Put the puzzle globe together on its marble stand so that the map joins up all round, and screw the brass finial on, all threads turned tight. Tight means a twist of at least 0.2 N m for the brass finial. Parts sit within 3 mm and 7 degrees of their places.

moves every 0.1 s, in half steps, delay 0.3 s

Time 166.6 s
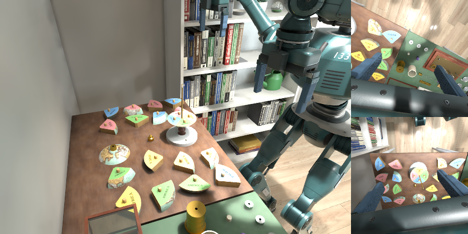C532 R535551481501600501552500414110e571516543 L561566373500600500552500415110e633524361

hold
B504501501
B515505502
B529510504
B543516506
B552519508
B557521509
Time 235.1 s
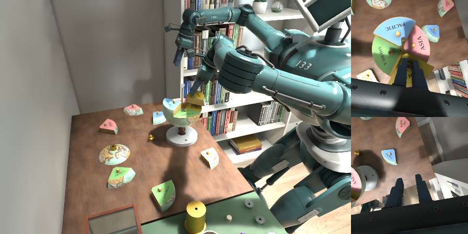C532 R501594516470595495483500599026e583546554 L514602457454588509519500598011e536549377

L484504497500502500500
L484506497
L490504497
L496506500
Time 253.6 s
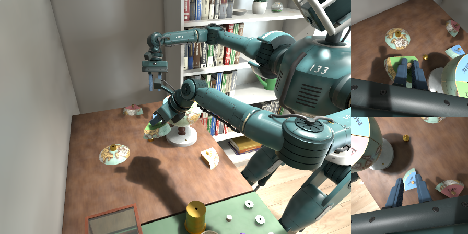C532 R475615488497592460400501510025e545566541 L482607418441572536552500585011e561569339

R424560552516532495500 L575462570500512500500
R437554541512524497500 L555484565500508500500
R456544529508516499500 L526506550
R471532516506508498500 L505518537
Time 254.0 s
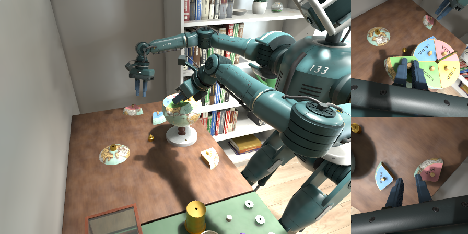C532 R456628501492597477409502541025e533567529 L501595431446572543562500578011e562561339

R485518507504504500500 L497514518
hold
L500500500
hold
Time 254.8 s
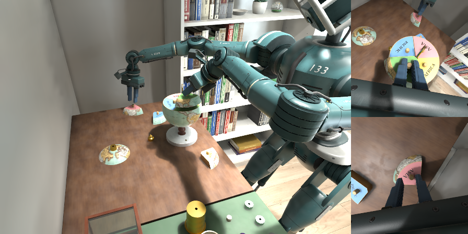C532 R445638508491599486415500553025e524573515 L508595443447572545565500576011e559560347

R498524502 L497506510500500502500
R500520502 L498508504
R500516500 L500510502
R500512500 L500514500
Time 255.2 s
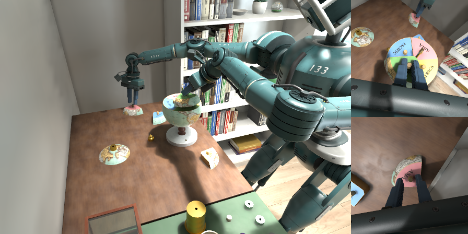C532 R445642508491598485415500552025e524576513 L507596446448572546566499575011e558561349

R500508500502500500474 L500516500
L500520500
L500518500
hold
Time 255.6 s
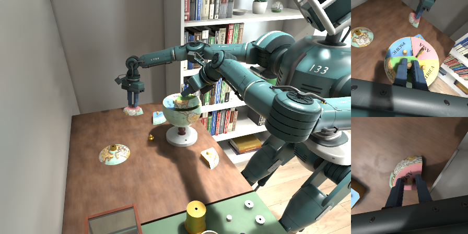C532 R444645508491598485415500552025e523578512 L507598446447571546566500575011e558562349

hold
hold
hold
hold
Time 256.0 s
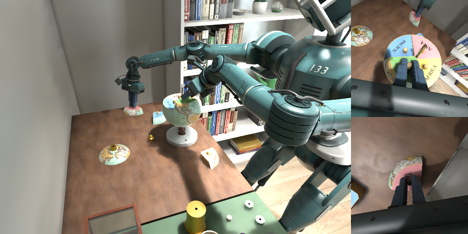C532 R445646508491599486415500552011e523578512 L507601446447571546566500575011e557564349

R500500502
hold
hold
L500504500500500498515
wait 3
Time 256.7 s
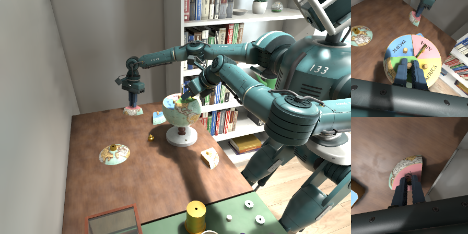C532 R445646509491599486415500552011e523578512 L507601446447571546566500575011e557564349

R500498500 L500500498
R500480498500502500500 L502490494
R504456498500504500500 L509474491
R515436489500516500500 L513468483498504500500
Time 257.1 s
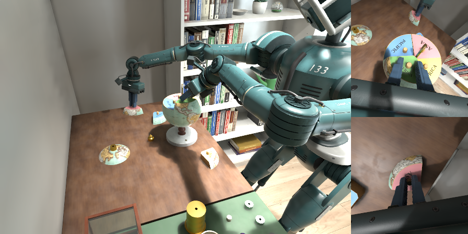C532 R445646509491599486415500552011e523578512 L507601446447571547566499575026e557564349

R530430478498530500500e535440565 L518476473498508500500e507490489
R542430471498542500500 L521492464498514498500e517496457
R553434466498560500500 L532526448494526494500
R557438460500576500500 L541558439491538491500
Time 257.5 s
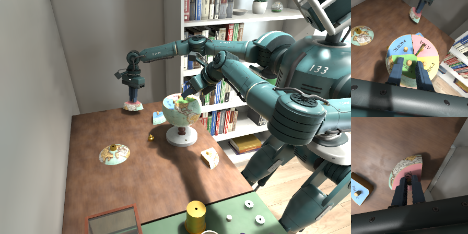C532 R447636507490599487419500559011e525573517 L509597444448572547567500574026e558562347

R557442458500586502500 L545582441487552491500
R557446458498592502500 L546594447483562491500
R557450462498596500500 L544600453481566492500
R555454462498598498500e510472503 L541602457480564494500
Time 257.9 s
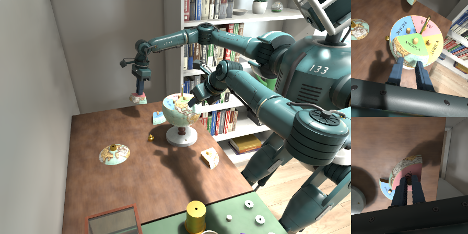C532 R458623500485598492454500589011e535562530 L516604433462576552581500558026e563564336

R553454462498598500500 L537596463482554497500
R553456462498596500500 L530584470486542499500
R553456462498596500500 L522566480490528501500
R555456460498598500500 L513550485494518502500
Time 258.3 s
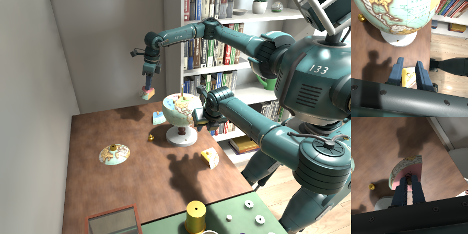C532 R470613493483598503520500598011e540557535 L525625423491585552599500517026e567576330

R557456460498598500500e492468479 L507526492496508500500
R559456459498594500500e492462475 L502510496
R564454453498592500500 L500500500
R568456447498586500500
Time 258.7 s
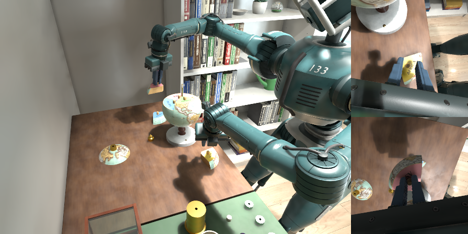C532 R481604485488598513578501563011e539552533 L529638419501588547600500498026e568582329

R567468443498572498500
R563482443498556498500
R546502449498536500500
R527518460500518500500
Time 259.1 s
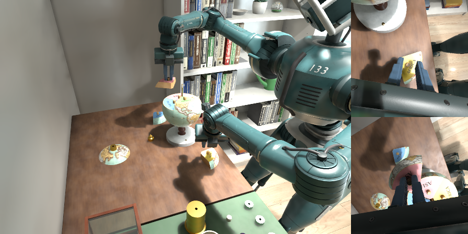C532 R495595475498598517600501504011e538545528 L530638419501588547600500498026e568583330

R512518477
R503508492500502500500
R500500500
hold
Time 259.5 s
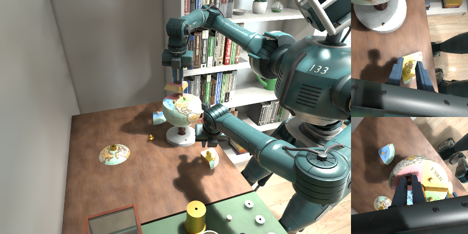C532 R504596466503598517598500482011e536543524 L530638419501588547600500498026e567583330

R500500500 L500502500
R503504492 L500512500
R505508486 L500522500
R503510486 L500526500
R503508490 L500524502
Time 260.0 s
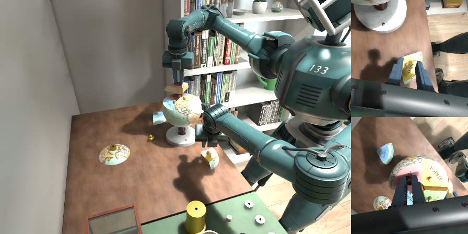C532 R504596465503598517598500482011e535543523 L529638419501588547600500498026e567583330

R500510494 L500520502
R500512498 L500516500
R500514500 L500512500
R500516500 L500508500500500500474
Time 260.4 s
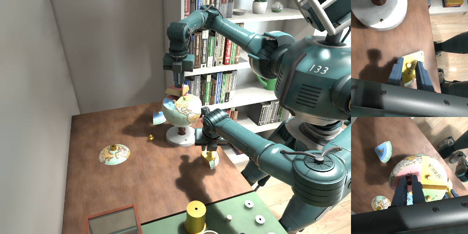C532 R504598463503598517598500482011e534543521 L529643419501588547600500498026e568585330

R500520500
R500520500
hold
R500504500
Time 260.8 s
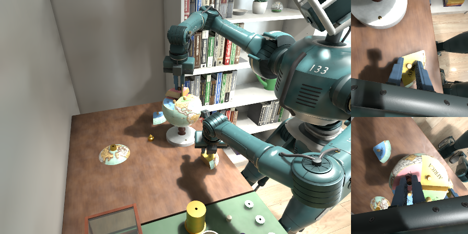C532 R505600463503598517598500482011e533544521 L530645419501588547600500498021e568587330

hold
L500500500
R500506500500500500515
hold
hold
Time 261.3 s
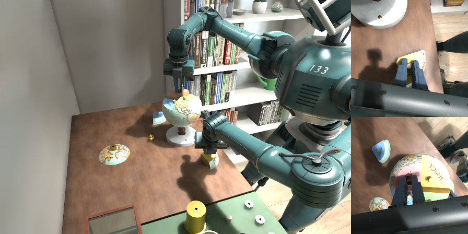C532 R505603463503598517598500482011e533544521 L530646419501588547600500498011e568587330

hold
R502500502 L500496500
R500482500e504486496 L500476500
R498462498500498500500 L500448502500498500500
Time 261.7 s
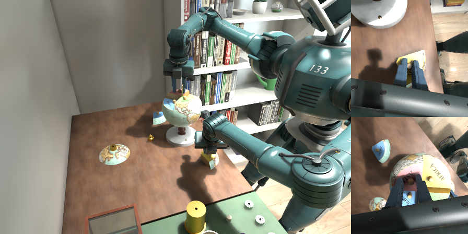C532 R504603463503598517598501482025e533544521 L530646419501588547600500498011e568587330

R494448502500494500500 L500416504500492500500
R485452513498486500500 L499392510500486500500e494438496
R465488539496470500500 L496380524500480500500e487426509
R447530562494454500500 L493374538500472500500e482420525
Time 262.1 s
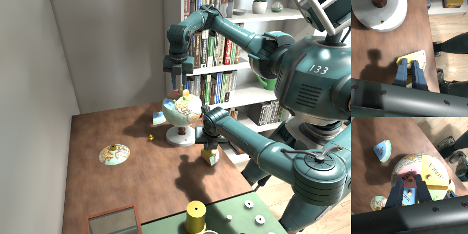C532 R504598462503598517598500483026e534542521 L530639419501588547600500499011e568584330

R440564570494440500500 L492380554500468500500e479424538
R443578566492428499500 L491384563500464500500e478420552
R447584560492422497500 L490394575500462498500e476418572
R451586558492420495500 L487406587500462500500
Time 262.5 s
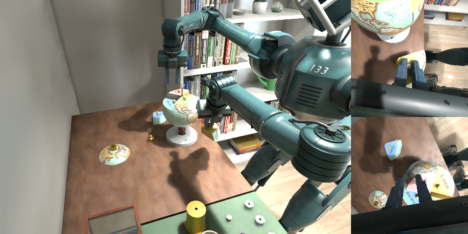C532 R496598471499599514600500507026e536545526 L529613425492588546599500516011e565570331

R454588555492422493500 L484432603500464500500
R456592551492426493500 L481462611500468500500
R463590539494438496500 L471502592500476500500
R474584528496450496500 L459532559502484500500
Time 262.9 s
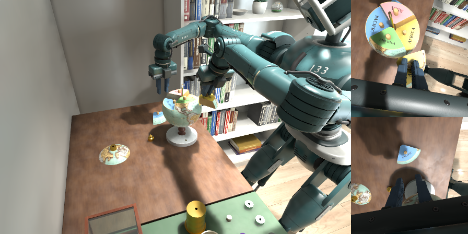C532 R485616483497600506581499559026e539555533 L526592442480588542591500542011e561553345

R485568513498466498500 L454536520502492500500
R494550504498480498500 L458526499502496502500
R498526500500490500500 L475512492
L490504495
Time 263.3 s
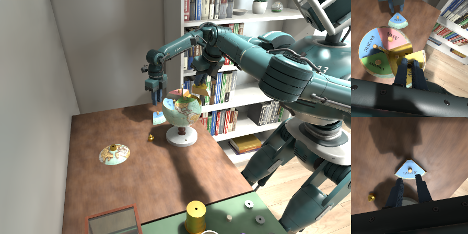C532 R478634491500600500551500586026e538562534 L519593459474589539583500556011e557548365

hold
hold
R500500500
R500502500 L498500500
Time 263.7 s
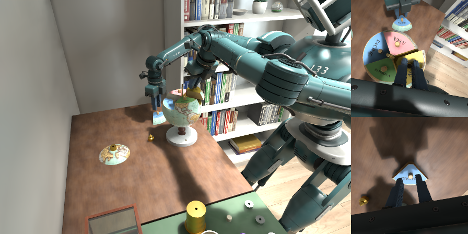C532 R478639491500600500545500589026e536564533 L515595458473588539583500556011e556551366

R502510500 L492502497
R504520500e498500498 L486506497502498500500
R504526500e498502498 L486506497
R504524500e498502498 L488506497
R504522500 L494508498
R502518500 L498512500
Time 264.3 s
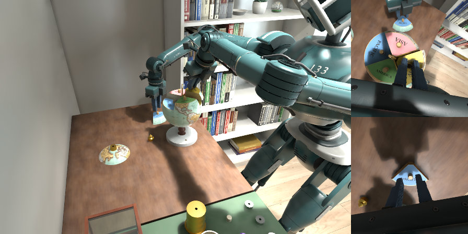C532 R478641491500600500545500589026e536565533 L514596457473588539582500557011e556552366

R500512500 L500514500
R500506500500498500474 L502516500
L502518500
L500518500
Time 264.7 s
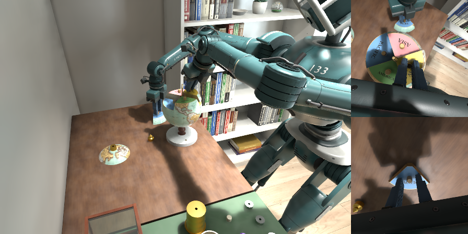C532 R479645491500600500545500589026e536565532 L512598457473588539582500557011e556553366

L500512500
hold
R498502500
hold
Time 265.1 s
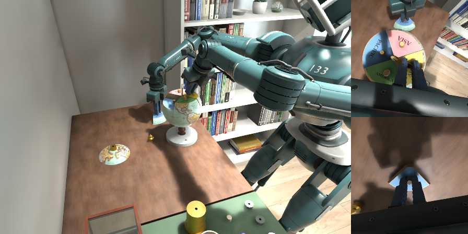C532 R479646491500600500544500590011e536566532 L512601457473588540582500557011e555555366

hold
hold
L500506500500500500510
L500506500500500500508
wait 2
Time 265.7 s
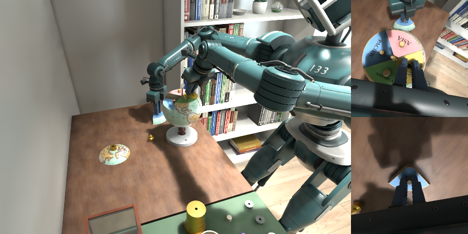C532 R479646491500600500544500590011e536566532 L512601457472588540582500557011e555555366

R500486500500498500500 L500492498
R500460500500494500500 L502474494
R500430498500478500500 L513458489500500500507
R502414496500456498500 L529456484
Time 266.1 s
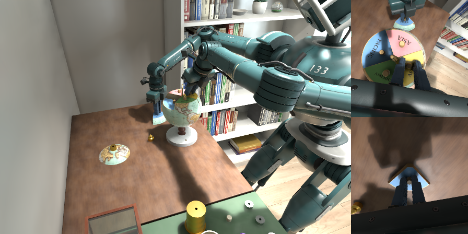C532 R479646491500600500544500590011e536566532 L512602457472587540582500557019e555555366

R503412492500434498500 L556462472
R503420486500416498500 L587468459
R506430480500404500500 L613472445
R506438478500400500500e498478494 L623478437
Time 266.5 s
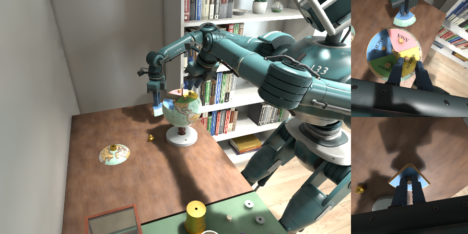C532 R479632491500600500523500597011e538563534 L516594454472588540582500557026e557551363

R504446478502400500500e495478490 L619486439498502498500
R504450476502400498500e495482490 L607492446
R506454474500400498500e493488489 L586498457
R506454474500398498500e495484490 L563506467
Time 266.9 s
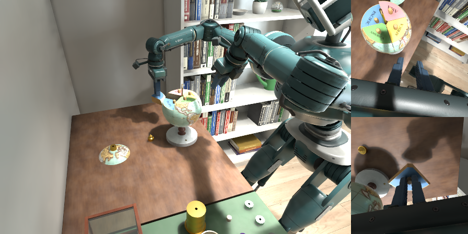C532 R480617487500600500456500590011e538559534 L539589443472587540582500557026e562544349

R506456472500400500500 L538510481
R504460472500400500500 L517506491
R504462470500398498500
R506462468500398498500
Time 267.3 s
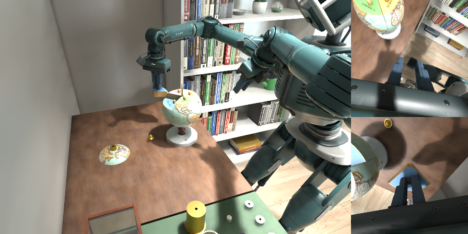C532 R481607482500600500408500538011e537555531 L556589435473588540582500557026e568541339

R509462467500398500500
R509464465500400500500e491482481
R507468462500398500500
R507468458502400500500
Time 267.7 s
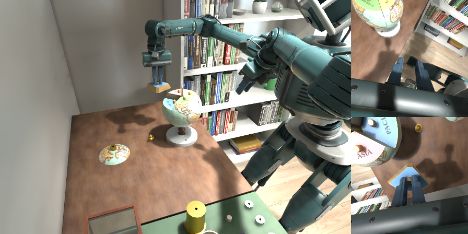C532 R482599475500600500406500467011e535553528 L557589434473588540582500557026e569541338

R510472455502400500500
R512476449500398500500
R513484443500398498500e485486467
R513496437500402500500
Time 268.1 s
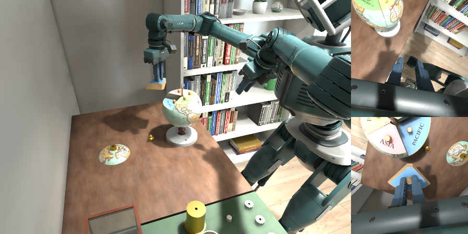C532 R484592467500600500451500413011e533550524 L557589434473588540582500557026e569541338

R521512439500410500500
R534530449500420500500
R543536467500440500500
R545530489500464500500
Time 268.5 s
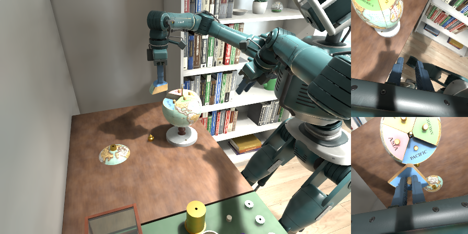C532 R487590455500600500521500402011e529548517 L557589434473588540582500557026e569541338

R536518505500484500500
hold
R504502502
hold
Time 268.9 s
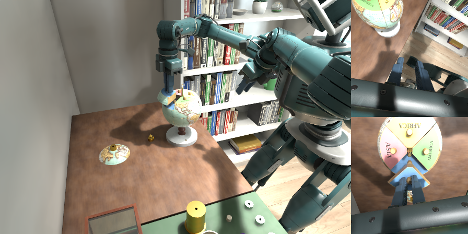C532 R495596450500600500555501417011e528551516 L557589434473588540583500556026e569541338

hold
R508500503500500500500
R514502505500498500500
R514502505
R508504503
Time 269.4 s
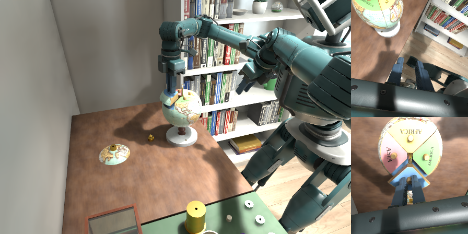C532 R497597451500600500556500417011e528552518 L557589434473588540582500557026e569541338

R504506500
R502510500
R500514502
R500518502
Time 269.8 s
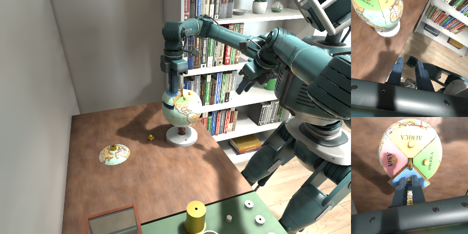C532 R499598452500600500557500418011e529552519 L557589434473588540583500557026e569541338

R500518500
R500518500
R500512500
hold
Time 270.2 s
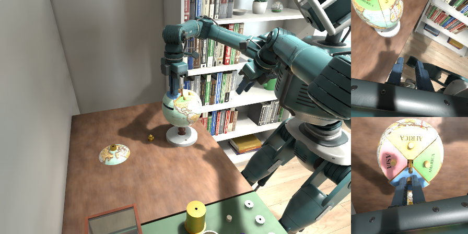C532 R499600452500600500557500418011e529553520 L557589434473588540582500557026e569541338

hold
R500506500502500498515
hold
R500504500500500500500
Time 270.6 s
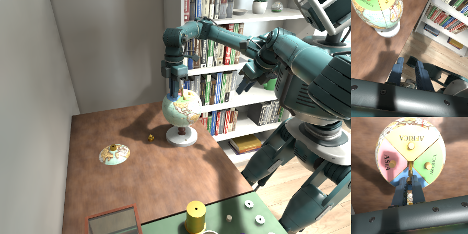C532 R499602452500600500557500418011e529554520 L557589434473588540582500557026e569541338

hold
R500494500
R500480500
R498464498500502500513e502480494
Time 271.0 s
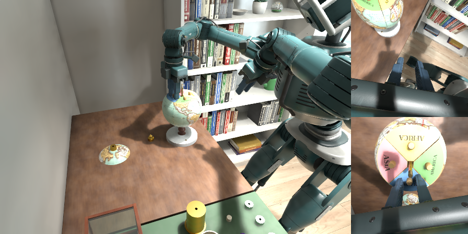C532 R499603452500600501557500418026e529554520 L557589434473588540583500557026e569541338

R483464493500510498500e495478482
R463476485502522496500e487480465
R442502477503542492500
R430522470503560490500
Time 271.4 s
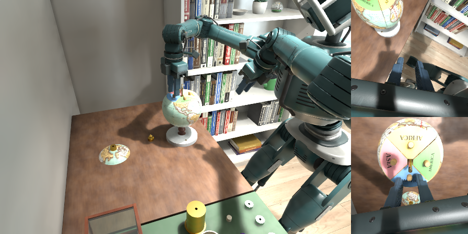C532 R499598451500600500556500417033e529553519 L557589434473588540583500557026e569541338

R430534470503574488500
R434540473503584488500
R440542475499590486500
R444540478497592486500
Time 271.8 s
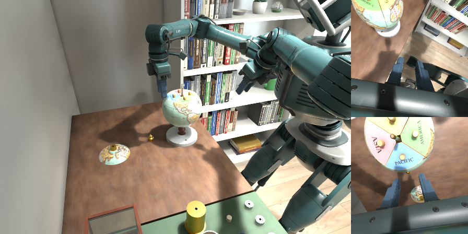C532 R486599446507600501525500403039e525551509 L557589434473588540582500557026e569541338

R447540480495592488500
R452538478493590489500
R452538478489590491500e491522481
R451538480489590491500e495520488
